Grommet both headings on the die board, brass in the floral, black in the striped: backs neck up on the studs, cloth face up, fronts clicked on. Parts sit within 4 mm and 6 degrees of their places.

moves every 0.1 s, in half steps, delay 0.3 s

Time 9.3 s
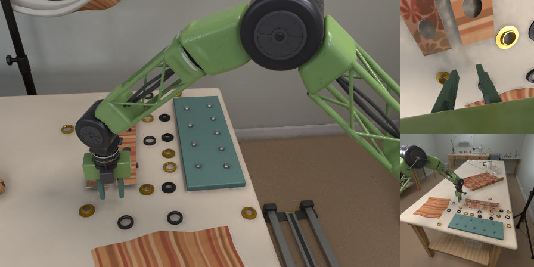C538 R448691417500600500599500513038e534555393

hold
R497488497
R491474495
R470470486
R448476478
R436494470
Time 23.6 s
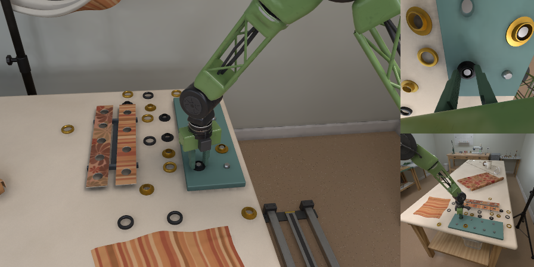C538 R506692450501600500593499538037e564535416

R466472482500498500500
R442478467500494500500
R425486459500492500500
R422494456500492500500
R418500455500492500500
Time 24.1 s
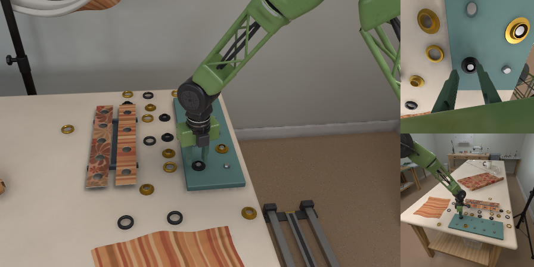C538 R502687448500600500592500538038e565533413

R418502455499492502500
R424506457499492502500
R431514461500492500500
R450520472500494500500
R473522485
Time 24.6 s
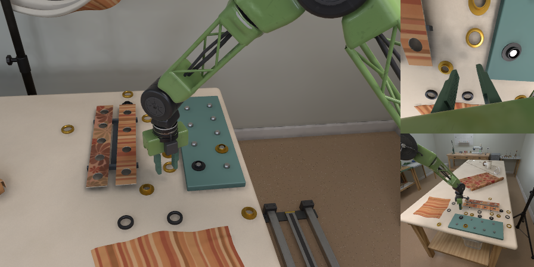C538 R481685436500600500589500545038e554538404

R488518495499498502500
R496512499
R500508500
hold
R500502500
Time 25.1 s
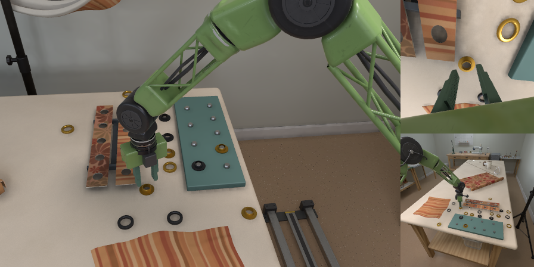C538 R469690430501600500587500549038e546545401

hold
hold
hold
R500510500
R500518500
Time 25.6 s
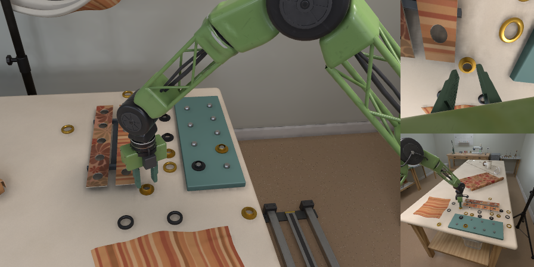C538 R469691430500600499587500550038e545546401

R500522500
R500518500
R500516500
R500512500
R500506500
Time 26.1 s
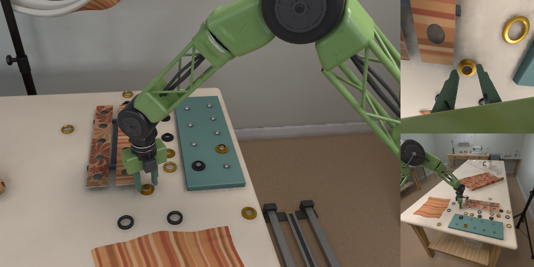C538 R469695430500600499587500550038e544547402

hold
hold
R500500500500500500480
hold
hold
hold
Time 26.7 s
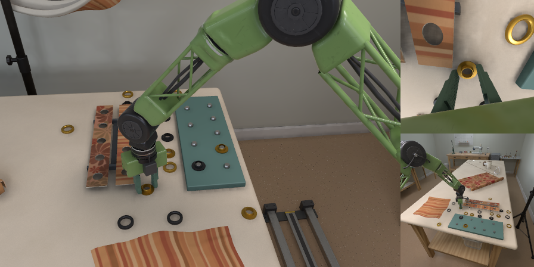C538 R469697430500600499587500550038e543549402

hold
hold
R500498500500500500490
R500480500
R506460502
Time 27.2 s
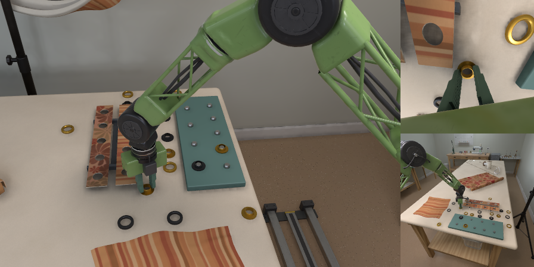C538 R469697430500600499587500550025e543549402

R532446511502506501500
R560444521500512500500
R585460529500514500500
R598482535500516500500
R603494536500518497500
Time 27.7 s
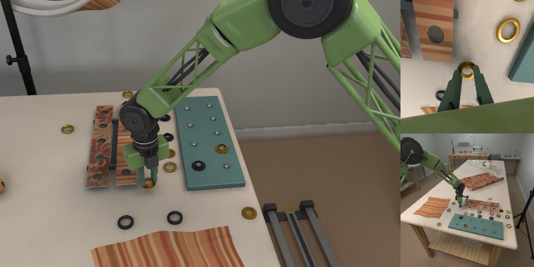C538 R472689431500600500588500548025e548543402

R604498537500518497500
R603502536500518500500
R603500536500518500500
R603502536501518498500
R596504535501516498500
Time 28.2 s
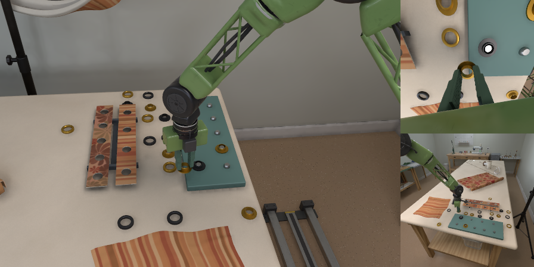C538 R498684440500600500594500533025e564531407

R572510526498512499500
R546514517498508499500
R522514508501504498500
R507510501
R500508500
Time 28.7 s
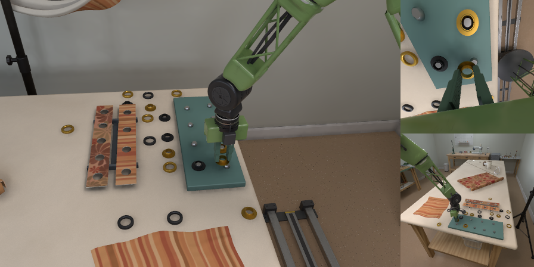C538 R524685449499600500598501519025e577525415

R499506502
hold
hold
R499504502
R499510502
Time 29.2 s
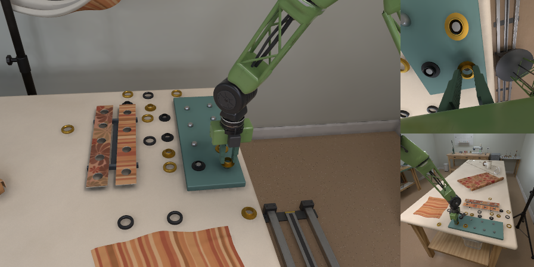C538 R527688450500600500599500517025e577526416

R499514502
R500514500
R500514500
R500512500
R500506500
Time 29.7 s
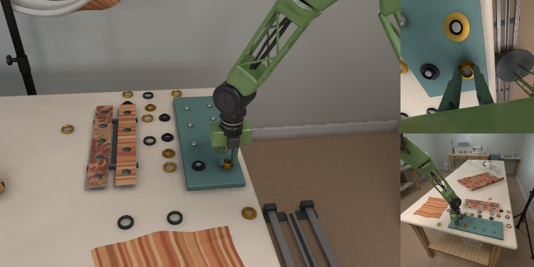C538 R527690451500600500599500517025e576527417

hold
hold
R500502500500500500513
R500500500
R500498500
R500492500
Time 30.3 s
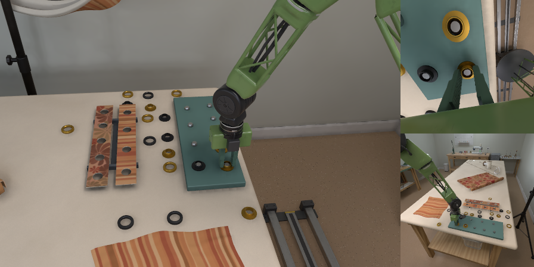C538 R527692451500600500599500517025e574528418

R500482497
R503472490
R512472463
R520478436
R526486418
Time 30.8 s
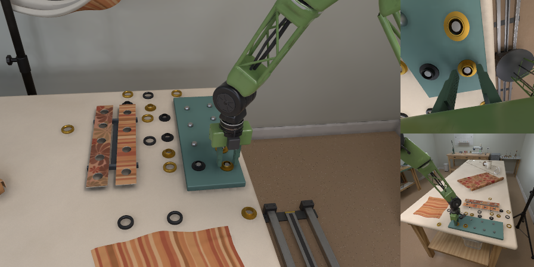C538 R527689450500600500599500517038e575527417

R529494412
R527498411
R529502412
R528506416
R524512424
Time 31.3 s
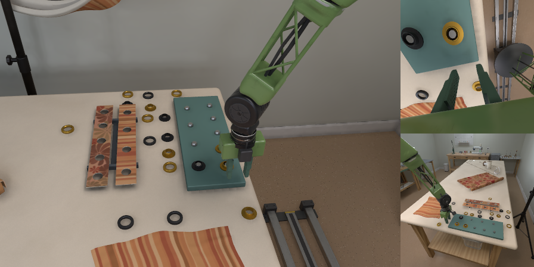C538 R533685430500600500599500517038e580519405

R518520447
R511522471
R503520487
R500514497
hold
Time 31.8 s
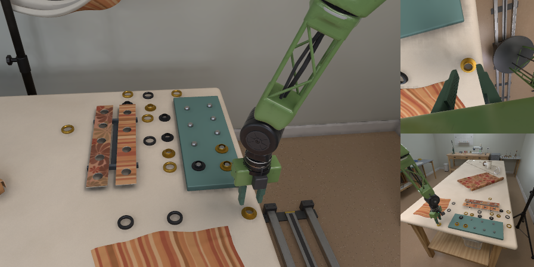C538 R539688411500600500599500517038e579517394

R500502500
hold
R500502500
hold
hold
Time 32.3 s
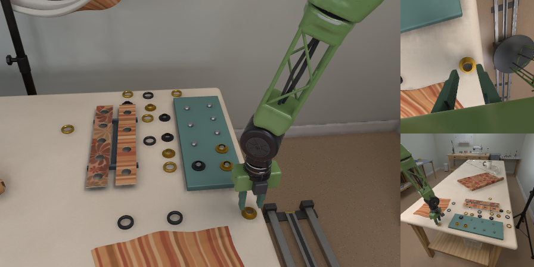C538 R539691410500600500599500517038e576519395

R501508498
R503518500
R500522500
R500520500
R500516500
R500512500
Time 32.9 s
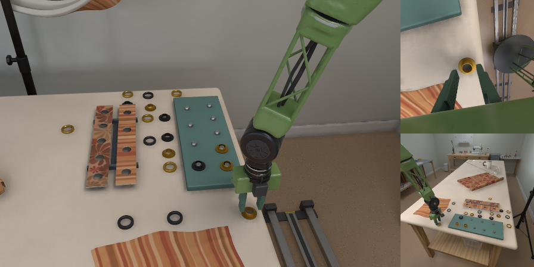C538 R540693410500600500599500517038e574520395

R500506500
hold
hold
R500500500500500500480
hold
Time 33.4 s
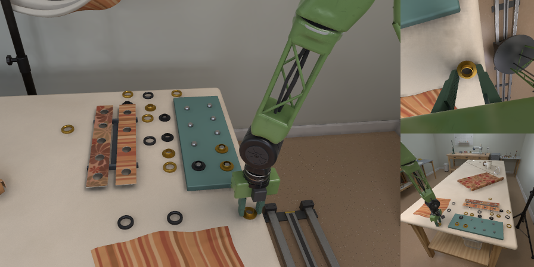C538 R540697410500600500599500517038e571523397

hold
hold
hold
hold
R500498500500500500491
R500486500
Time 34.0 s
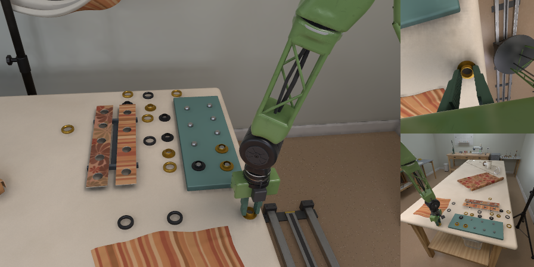C538 R540697410500600500599500517025e571523397

R500470500
R500450500
R500440500
R500448500
R500464500
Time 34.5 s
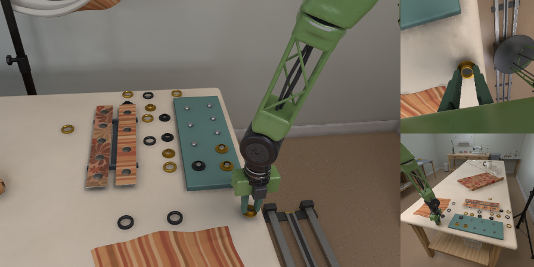C538 R540693410500600500599500517025e573520396

R500482500
R500494500
hold
hold
hold
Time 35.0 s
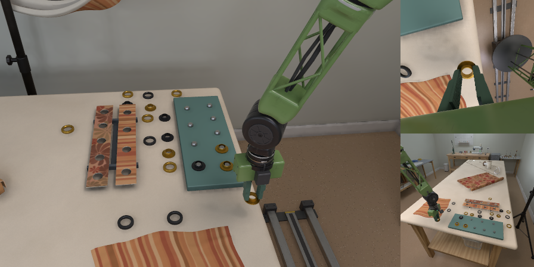C538 R540682410500600500599500517025e584513391

B503494500
B509483500
B516470500
B521460500
B525453501
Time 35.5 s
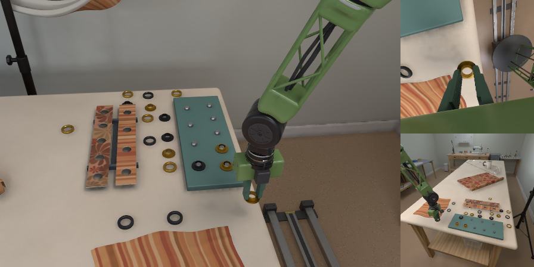C538 R540681412500600500599500517025e584513392

B528449501
B529447500
B527448500
B525452500
B522460500
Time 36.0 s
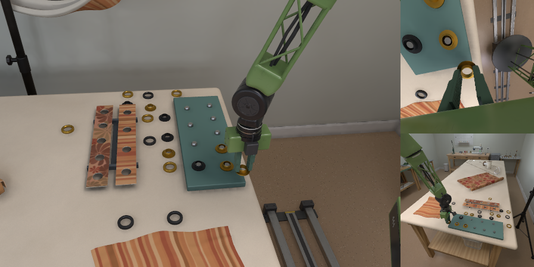C538 R536682439500600500599500517025e580513417

B517469500
B511480501
B504492501
hold
hold
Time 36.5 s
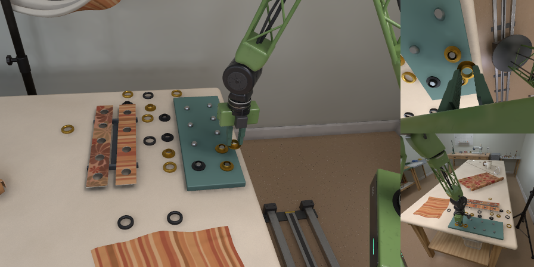C538 R532682465500600500599500517025e576513445

hold
hold
hold
R493500515
R485500534500502500500
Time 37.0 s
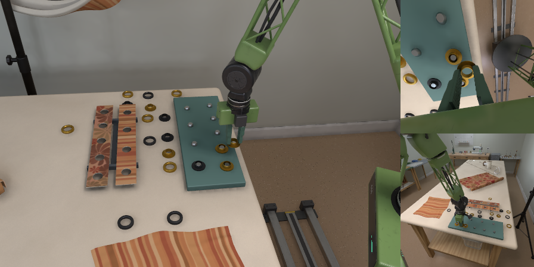C538 R532682465500600500599500517025e576513446

R477502556500504500500
R468502573500504500500
R464506582500504500500
R466510578502504501500
R477518556
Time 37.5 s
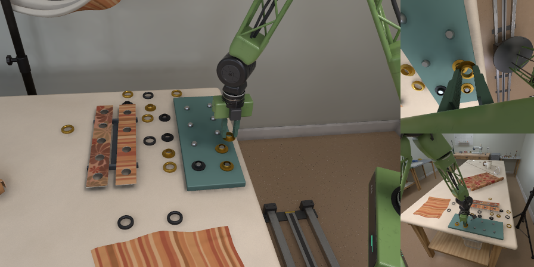C538 R528682475500600500599500515025e575515451

R487524531500502500500
R493520512
R497514503
R501506498
R501504498
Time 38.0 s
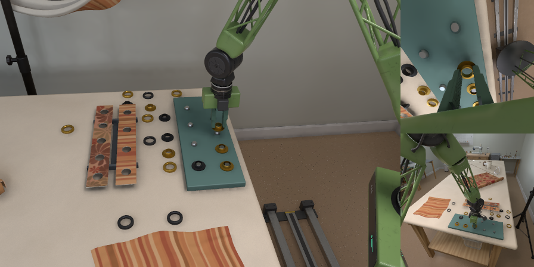C538 R522686490500600499599500512025e570521462

hold
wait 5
R500500497
hold
R500500500
hold
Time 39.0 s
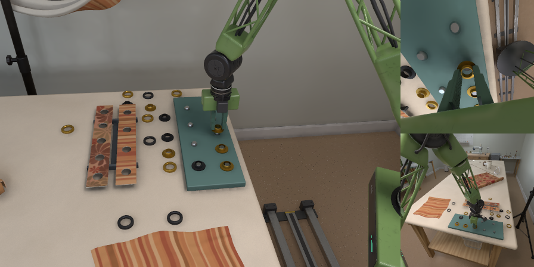C538 R522688490500600500599500513025e569522463

R500502500
R498508499
R498512499
R500514500
R501514498
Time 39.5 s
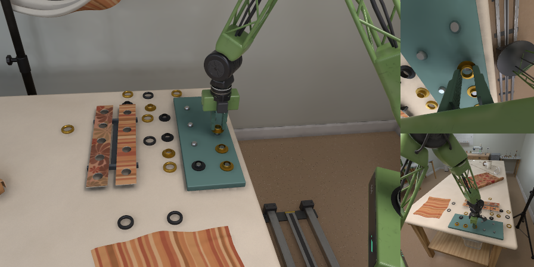C538 R521688490500600500599500513025e569522463

R500514500
R500510500
hold
hold
R500502500500500500513
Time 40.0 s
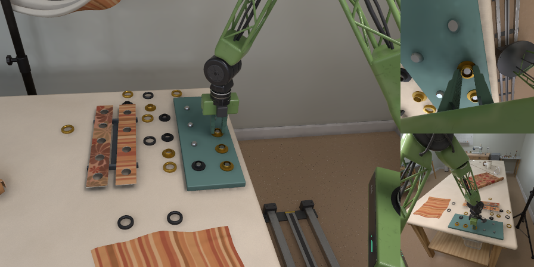C538 R521692490500600500599500513025e566525464

R500500500
hold
hold
R500498500
R500496500
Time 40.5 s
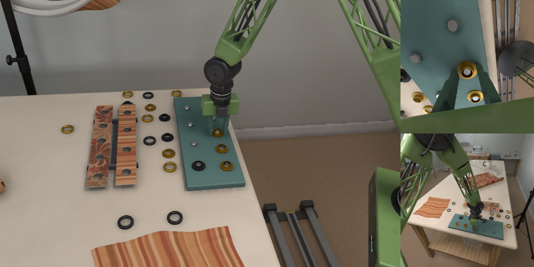C538 R522692490500600500599500512038e566525464

R498488499
R496478499
R477472499
R447474498
R422484497
